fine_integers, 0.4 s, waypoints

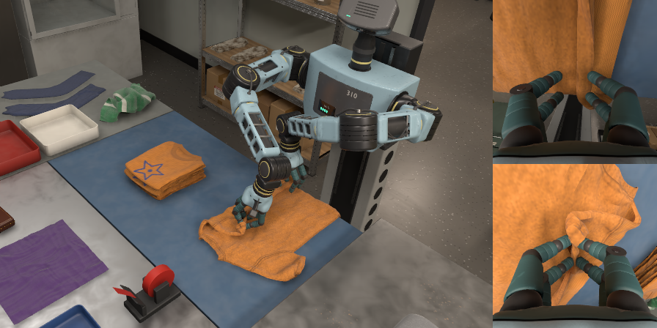R 503 -11 36, 15 -27 -95, 50 -81 31, 0, tips 20 -10 128, 19 6 128, -19 8 128, -19 -8 128. L 265 -43 26, 0 14 -99, 0 -99 -14, 34, tips 18 25 131, 19 -25 131, -19 -26 132, -19 25 131. Base. Camera 1254 651 994, -59 -53 -60, -70 71 7
50266,-1105,3644,27263,7778,953,0,1956,-1018,12837,1857,581,12759,-1857,795,12823,-1857,-795,12802,26473,-4296,2614,-30057,58,-24,3440,1835,2523,13133,1857,-2537,13089,-1857,-2568,13158,-1857,2511,13111,0,0,0

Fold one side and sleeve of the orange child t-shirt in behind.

50265,-1067,3646,27246,7793,948,0,1881,1271,11528,1857,-2591,10424,-1857,-2522,10393,-1857,2456,10477,26316,-1105,2535,-30032,66,-42,3472,1834,2560,13152,1857,-2511,13080,-1857,-2514,13173,-1857,2481,13072,15,-25,3
